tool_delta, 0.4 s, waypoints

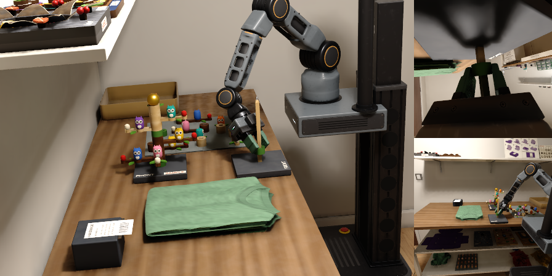R 114 697 1795, 45 68 -58, 79 1 61, 35. Base. Camera 1594, -3 34 94, 100 8 0

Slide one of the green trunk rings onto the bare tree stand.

R523500522500500500491 B500500500
